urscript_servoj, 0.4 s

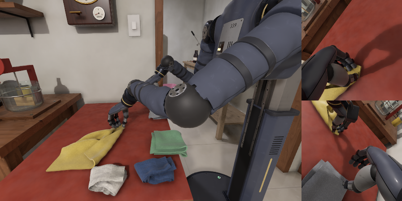R joints -1 31 -14 136 21 -86 19, 407 -195 897, 0 0 -100, 97 24 0, 44, tips 15 17 125, 21 76 125, 4 76 126, -13 77 122, -28 79 110. L joints 54 13 -81 82 26 -62 55, 559 -52 818, 0 0 -100, -93 37 0, 12, tips 15 -34 125, 22 -60 125, 4 -60 125, -12 -61 121, -28 -63 109. Torso joints 734. Base. Camera 417 548 1161, -1 -94 -35, -100 2 -3
servoj([-0.0250, 0.5398, -0.2484, 2.3681, 0.3724, -1.5023, 0.3392]) # right
rq_move(139) # right
set_thumb([0.015, 0.017, 0.125]) # right
set_index([0.021, 0.076, 0.125]) # right
set_middle([0.004, 0.076, 0.126]) # right
set_ring([-0.013, 0.077, 0.122]) # right
set_little([-0.028, 0.079, 0.110]) # right
servoj([0.9507, 0.2272, -1.4155, 1.4395, 0.4566, -1.0752, 0.9562]) # left
rq_move(224) # left
set_thumb([0.015, -0.034, 0.125]) # left
set_index([0.022, -0.060, 0.125]) # left
set_middle([0.004, -0.060, 0.125]) # left
set_ring([-0.012, -0.061, 0.121]) # left
set_little([-0.028, -0.063, 0.109]) # left
set_torso([0.734])
set_base([0.000, 0.000, 0.0000])

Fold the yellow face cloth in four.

servoj([-0.0117, 0.5436, -0.2491, 2.3583, 0.3901, -1.4994, 0.3261]) # right
set_index([0.021, 0.075, 0.126]) # right
servoj([0.9778, 0.2355, -1.3940, 1.4877, 0.4901, -1.1294, 0.9450]) # left
rq_move(216) # left
set_thumb([0.016, -0.032, 0.125]) # left
set_index([0.021, -0.061, 0.126]) # left
set_middle([0.005, -0.063, 0.126]) # left
set_ring([-0.012, -0.062, 0.122]) # left
set_little([-0.028, -0.064, 0.109]) # left
set_base([0.000, 0.000, -0.0001])
